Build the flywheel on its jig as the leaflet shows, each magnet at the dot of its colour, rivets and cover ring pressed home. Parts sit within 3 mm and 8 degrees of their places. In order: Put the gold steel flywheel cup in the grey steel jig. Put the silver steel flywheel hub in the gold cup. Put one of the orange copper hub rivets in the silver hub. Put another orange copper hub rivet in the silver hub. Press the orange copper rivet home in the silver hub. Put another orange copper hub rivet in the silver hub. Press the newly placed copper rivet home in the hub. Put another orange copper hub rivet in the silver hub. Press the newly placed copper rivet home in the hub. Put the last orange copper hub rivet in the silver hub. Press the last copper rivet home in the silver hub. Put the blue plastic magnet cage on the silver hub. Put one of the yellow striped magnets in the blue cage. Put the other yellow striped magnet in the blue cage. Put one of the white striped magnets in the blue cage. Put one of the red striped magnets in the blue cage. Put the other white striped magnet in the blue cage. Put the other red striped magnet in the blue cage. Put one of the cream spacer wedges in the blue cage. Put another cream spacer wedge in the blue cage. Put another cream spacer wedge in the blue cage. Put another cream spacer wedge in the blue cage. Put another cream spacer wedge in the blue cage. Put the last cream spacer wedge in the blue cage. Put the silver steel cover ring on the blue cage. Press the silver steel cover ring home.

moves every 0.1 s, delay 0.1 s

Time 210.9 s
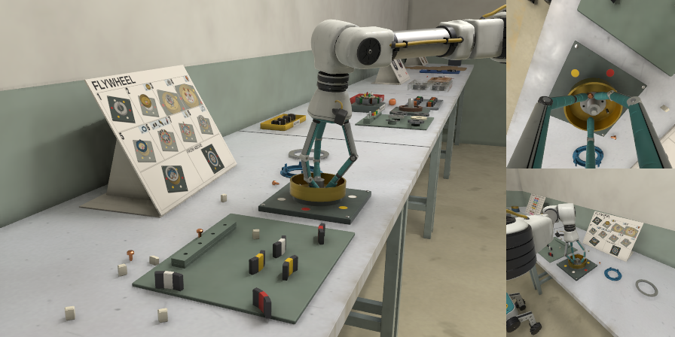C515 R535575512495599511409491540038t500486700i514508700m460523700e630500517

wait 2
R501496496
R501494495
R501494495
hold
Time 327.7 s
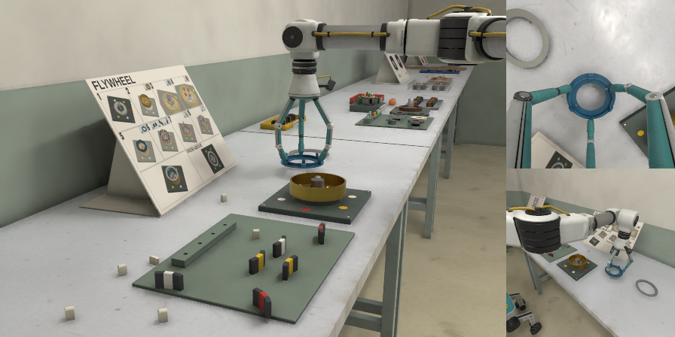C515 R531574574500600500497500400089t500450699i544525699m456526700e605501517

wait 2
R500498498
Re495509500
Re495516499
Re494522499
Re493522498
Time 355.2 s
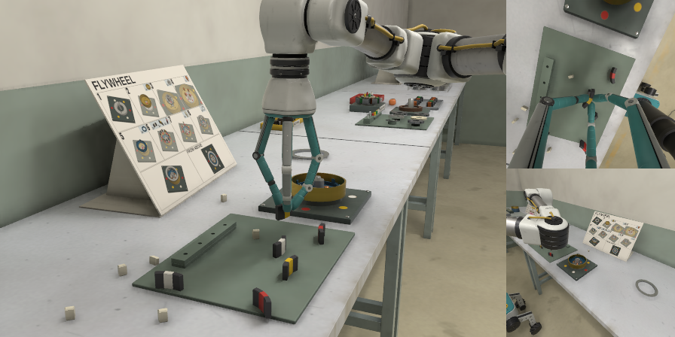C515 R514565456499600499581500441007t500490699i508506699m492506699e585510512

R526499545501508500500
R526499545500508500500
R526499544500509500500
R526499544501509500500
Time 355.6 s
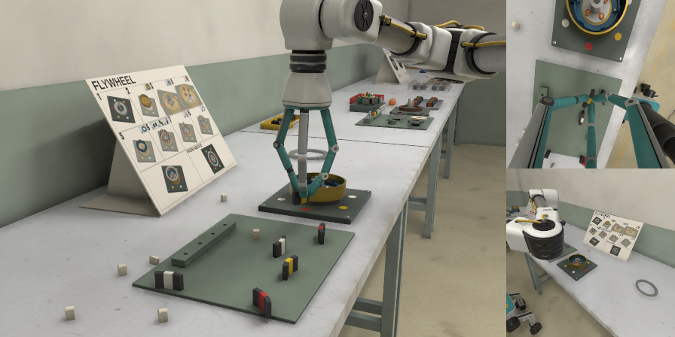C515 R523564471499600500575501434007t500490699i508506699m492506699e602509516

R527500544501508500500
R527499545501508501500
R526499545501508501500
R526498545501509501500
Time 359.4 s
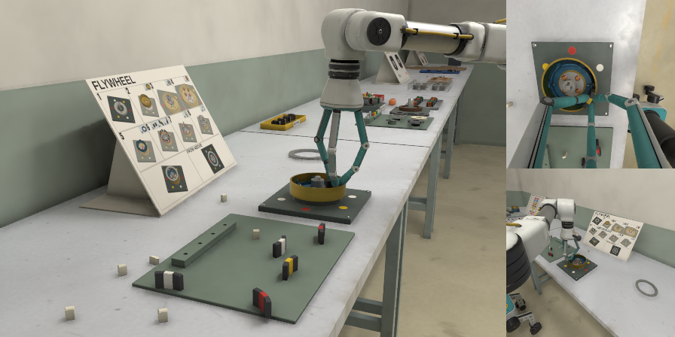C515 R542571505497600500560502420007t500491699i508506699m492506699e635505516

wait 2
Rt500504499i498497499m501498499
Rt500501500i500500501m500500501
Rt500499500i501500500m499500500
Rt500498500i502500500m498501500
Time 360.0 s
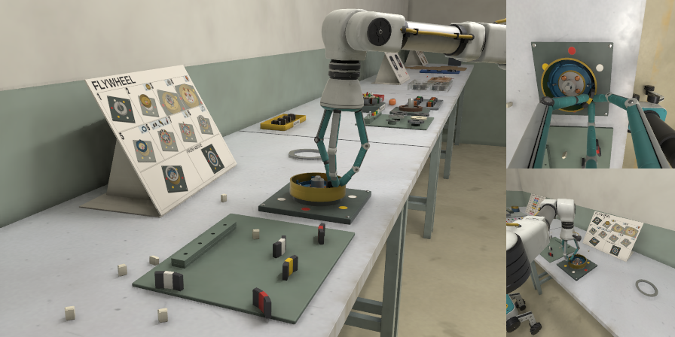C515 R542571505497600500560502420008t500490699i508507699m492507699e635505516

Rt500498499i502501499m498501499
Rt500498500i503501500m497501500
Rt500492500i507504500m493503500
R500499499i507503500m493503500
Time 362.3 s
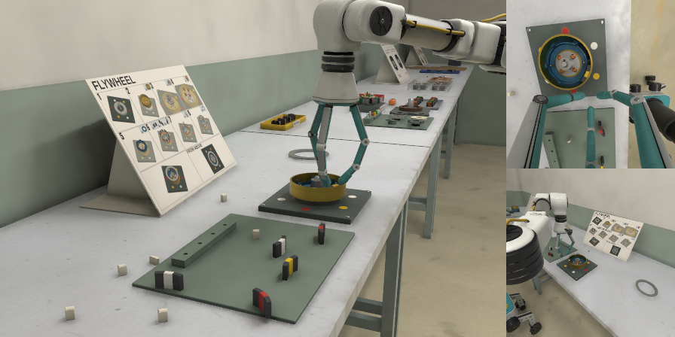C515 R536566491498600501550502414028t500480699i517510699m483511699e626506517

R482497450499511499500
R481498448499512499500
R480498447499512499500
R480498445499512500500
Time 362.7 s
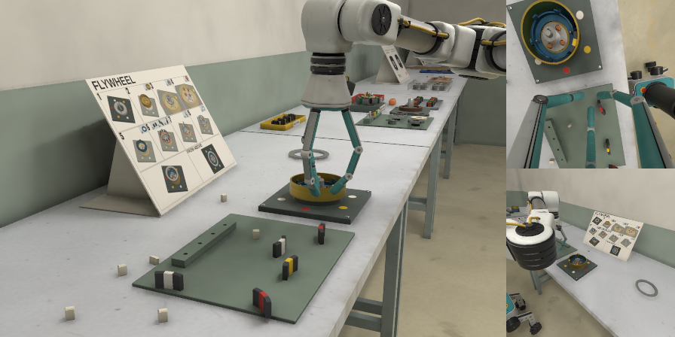C515 R530566475499600501538501408028t500480699i517510699m483511699e612508517

R480499446499512500500
R480499447499512500500
R480499448500512500500
R481499449500512500500e452503486
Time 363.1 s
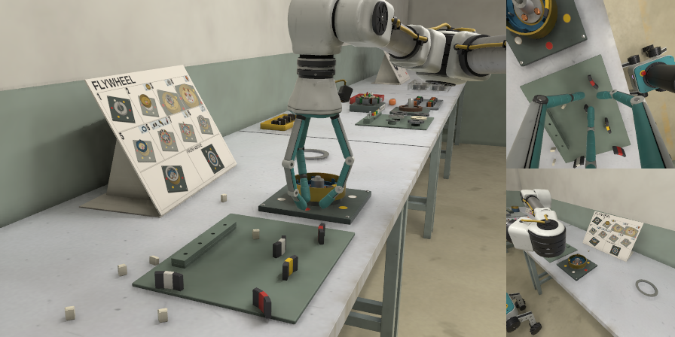C515 R523566457499600500525500403028t500480699i517510699m483511699e595510515

R481499451500512499500
R483502455499511499500
R485507458499510500500
R487519463499509500500
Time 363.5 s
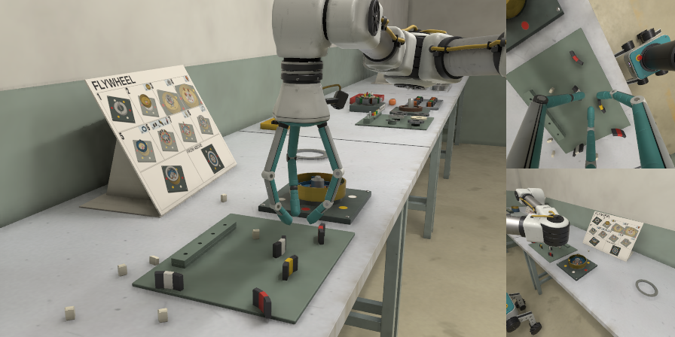C515 R517566441500600500511500401028t500480699i517510699m483511699e577511509

R489527467500507500500
R492524477500505500500
R496513487
hold
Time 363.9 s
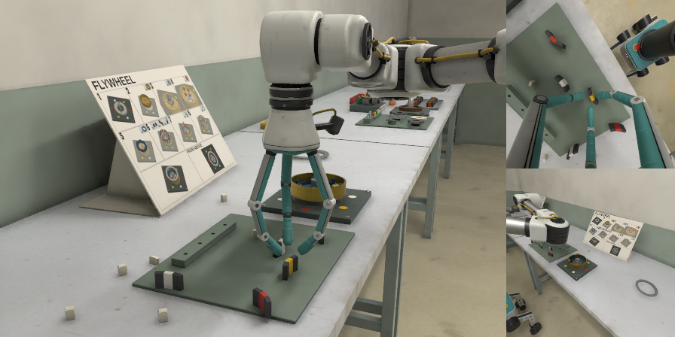C515 R513574431501600500503500400028t500480699i517510699m483511699e568516503

hold
hold
R500499499
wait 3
R499502499
R499505499
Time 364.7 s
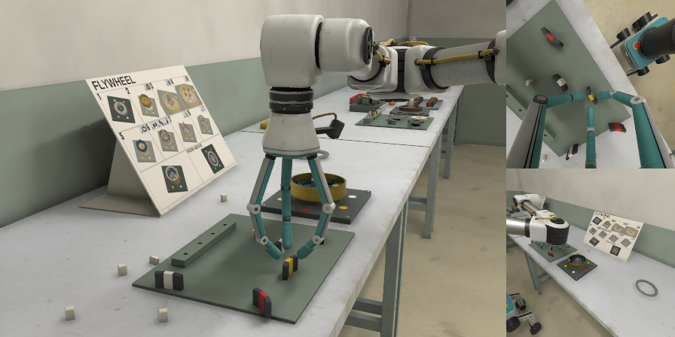C515 R513575431500600500503500400028t500480699i517510699m483511699e567517503

R499507499
R500508499
R500507499
R501507498
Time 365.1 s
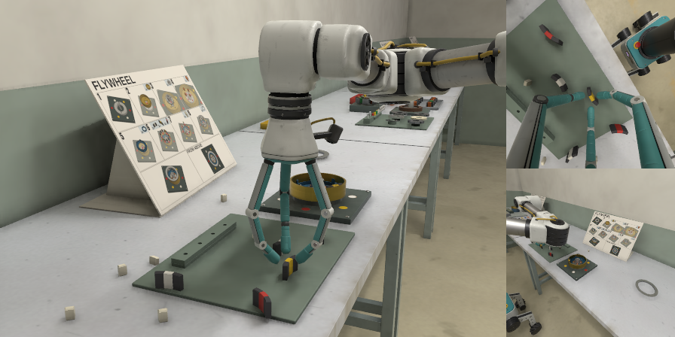C515 R512577431500600500503500400028t500480699i517510699m483511699e567518503

R500505498
hold
R500500499
hold
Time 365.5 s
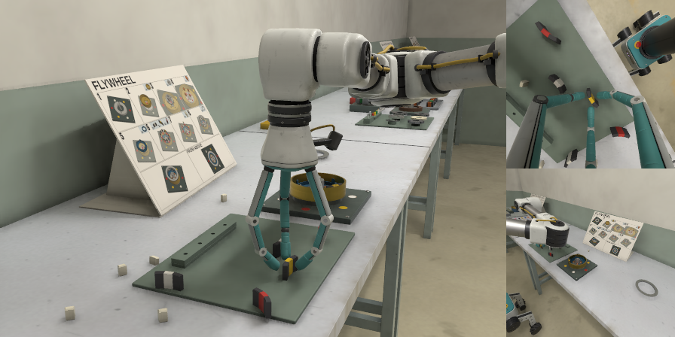C515 R512579431500600500503500400028t500480699i517510699m483511699e568520503

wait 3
Rt500505500i496497500m504497500
R501499499t500511500i491494500m509494500
Rt500501500i499499500m501499500
Rt500505498i493496498m507496498
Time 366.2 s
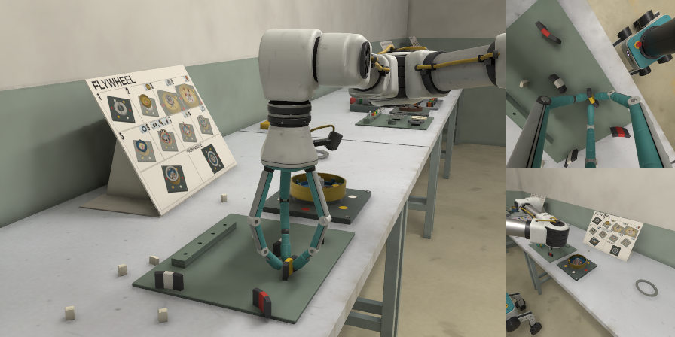C515 R512579431500600500503500400014t500488699i512507699m488507699e568520503

Rt500504500i497499500m503498500
Rt500503501i497498501m503498501
Rt500498500i499500500m500500501
R501499499t500502498i494496497m505498497
Ri495497497
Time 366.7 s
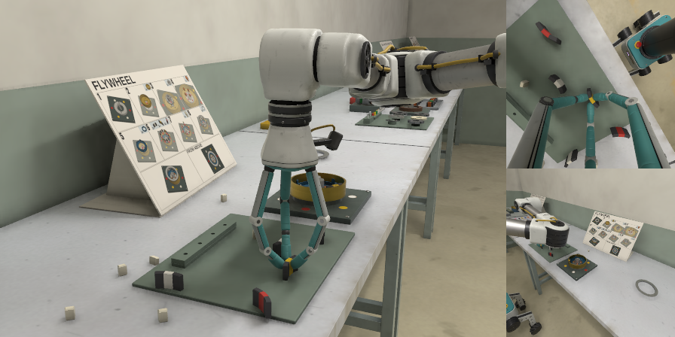C515 R512579431500600500503500400011t500488699i510506700m490505700e568520503

Rt500505499i493497498m506497498
hold
Ri493497498
Ri493495497m504499499
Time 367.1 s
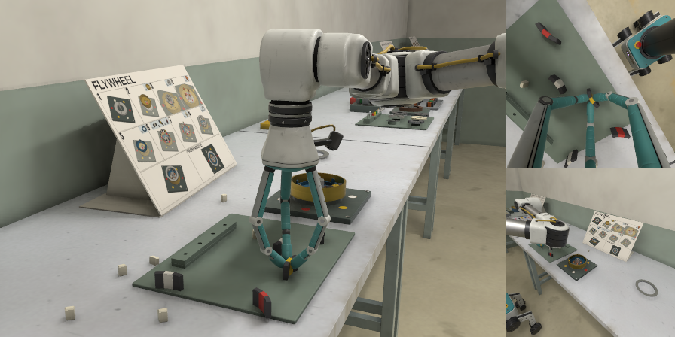C515 R513579431500600500503500400008t500490698i509506699m492504698e568520503

Rt500502499i494495497m503501499
Rt500501500i495496498
hold
Rm503501500
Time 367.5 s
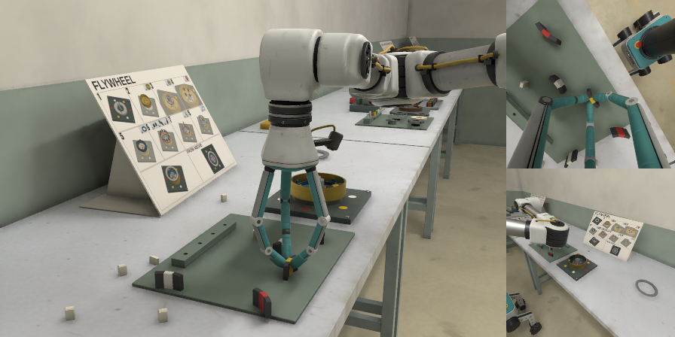C515 R513579431500600500503500400008t500490699i509506699m492504698e568520503

Rm503502500
hold
hold
R500497499
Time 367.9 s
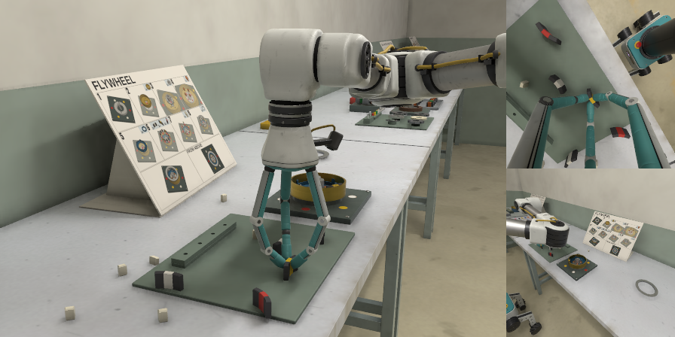C515 R512579431500600500503500400008t500490699i510506699m492504699e568520503

R500495499
R500493499
R501492498
R501490498
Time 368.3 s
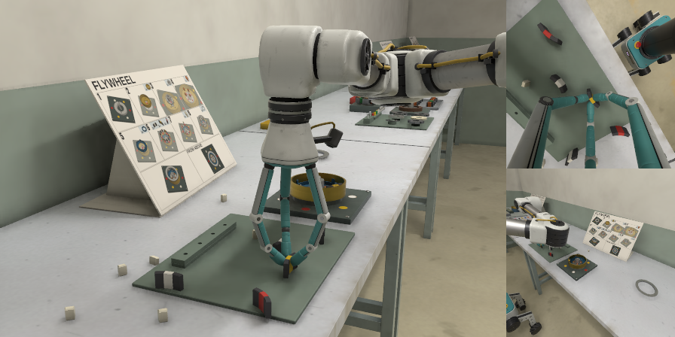C515 R512578431500600500503500400008t500490699i510506699m492504699e568519503

R501487498
R500484499
R500483499
R500487499
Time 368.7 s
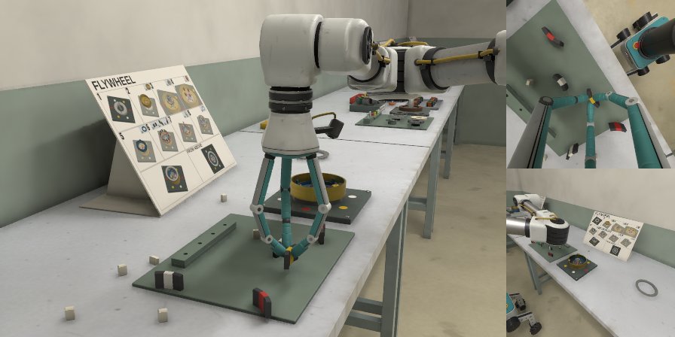C515 R512574431500600500503500400008t500490699i510506699m492504699e567517503

hold
hold
hold
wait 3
R502488509500501500500t500502499i494495497m502502499
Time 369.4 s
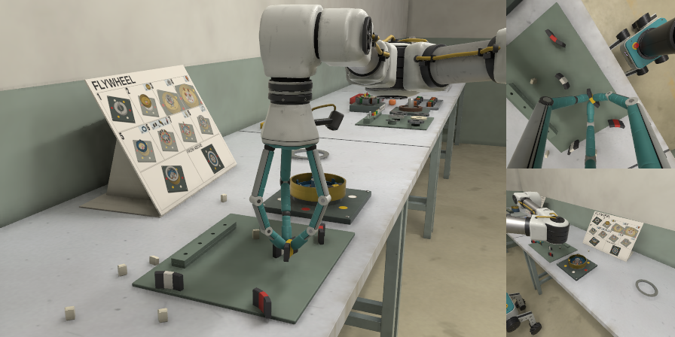C515 R512571431500600500503500400008t500490699i510506699m492504699e567516503

R504479520500503500500e518478513
R505475532500505500500e528469518
R507480537500506500500i495495498
R507488541500506500500
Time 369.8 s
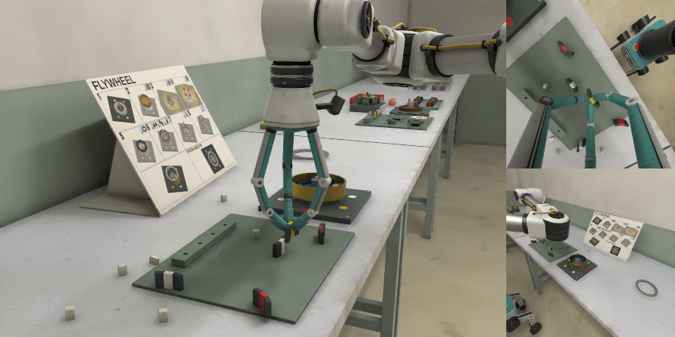C515 R513567437500600500500500400008t500490698i510506699m492505698e571510506

R508494543500506500500
R508497547501507500500
R508498548501508500500
R508499550501508500500e540496512
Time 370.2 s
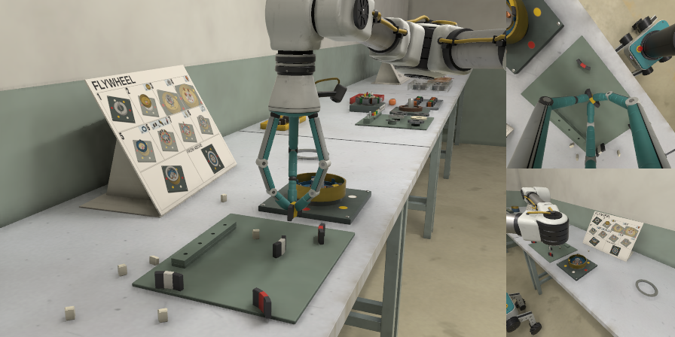C515 R515564451500600499493499400008t500490698i510505699m492505698e583507512

R508500551500508500500
R508499553500508500500
R508499554501509500500
R508498555501509500500
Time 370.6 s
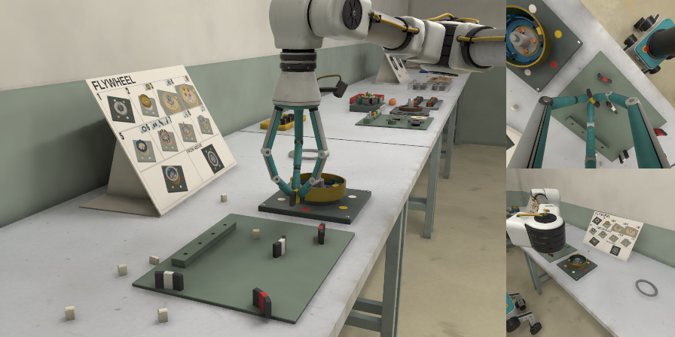C515 R518564471500600499482499402008t500490698i510505699m492505698e596506515

R509498554501509500500
R509498553501508500500i493496497m502500500
R509499552501508500500
R509499552500508500500
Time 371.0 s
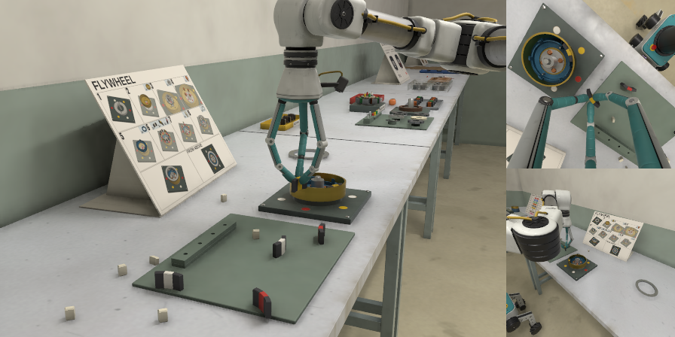C515 R521564490500600500472500404008t500490698i510506699m492504699e607505517

R509500551500508500500
R508501549500508501500
R507502546501507501500e515497500
R507503544501507500500
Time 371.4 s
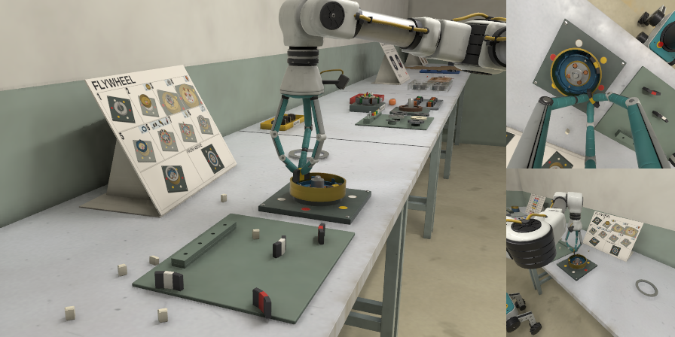C515 R523564506500600499464499407008t500490698i509506699m491504699e614505517

R507504541501506500500
R506504537501506500500
R505505532501505500500
R504502521
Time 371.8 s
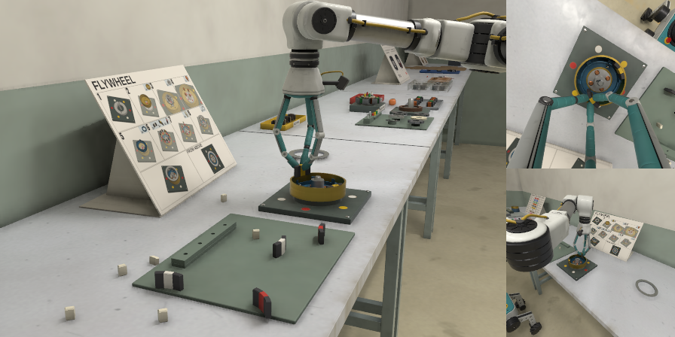C515 R525566522500600499457499410008t500490698i509506699m491504699e617505517

hold
R501499502
Ri495495498m503502500
hold
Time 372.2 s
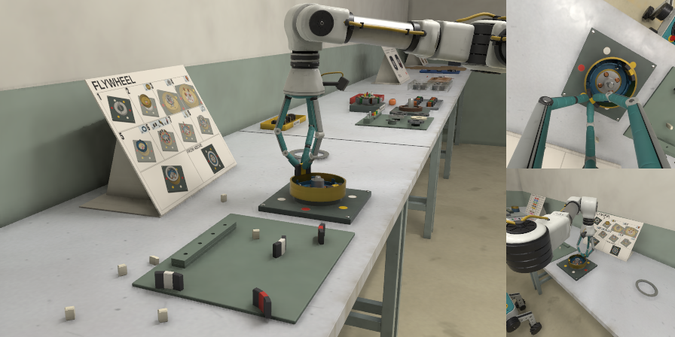C515 R526567526500600500455500411008t500490698i509506699m491504699e618505517

hold
hold
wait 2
R500499499500501500500
R500500499
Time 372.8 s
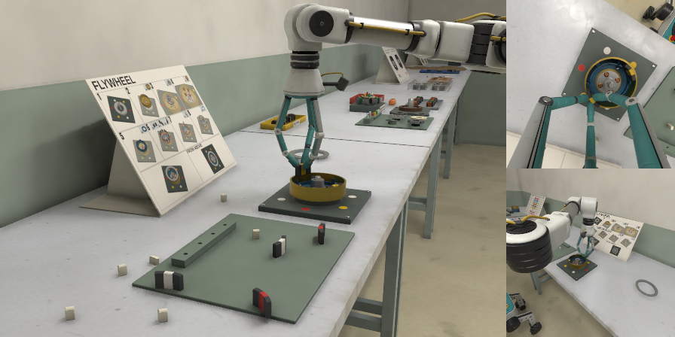C515 R526567526500600500455500411008t500490698i510505699m492505699e618505517

R500502499
R501503499
R501503499
R501503499
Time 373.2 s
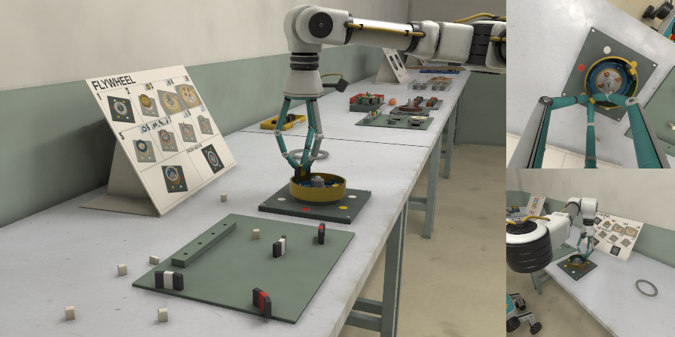C515 R526568526500600500454500411008t500490698i510505699m492505699e618505517

R501503499
R501503499
R501502499
hold
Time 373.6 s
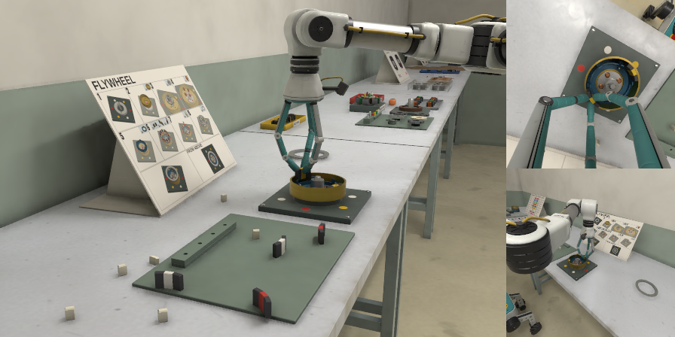C515 R526570526500600500454500411008t500490698i510505699m492505699e618506517

Rt500501500i493496498
hold
hold
hold
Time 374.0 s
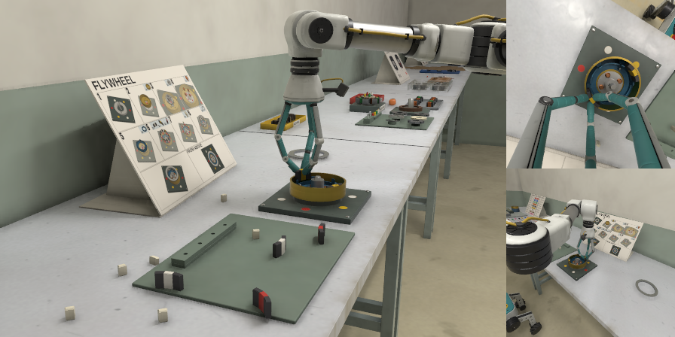C515 R526570526500600500454500411008t500490699i510506699m492505699e618506517

hold
R500498499500501501500
R499498499
hold
hold
